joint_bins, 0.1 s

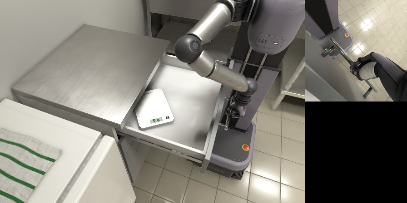R joints 84 23 47 125 -124 -60 22, 244 -58 27, 2 -63 -78, -2 78 -63, 0, tips 13 40 102, 20 44 105, 5 39 103, -8 36 47. Torso joints 793. Camera 899 -112 810, -57 -29 -77, -40 91 -4

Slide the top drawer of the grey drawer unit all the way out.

125 123 133 125 129 126 131 0 128 128 128 128 128 128 128 128 128 128 128 128 128
